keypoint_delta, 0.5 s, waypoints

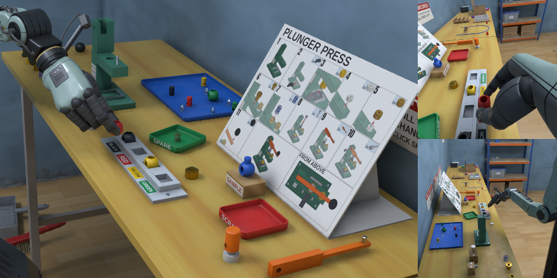R -165 540 1270, 64 77 10, 16 0 -99, 14, tips 19 33 148, 20 79 150, 8 54 76, -13 51 67. Camera 623, 2 40 91, 100 -6 0

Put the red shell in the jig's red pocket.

R537519506501501487497501514t501509498i501491498m500500500r500499501
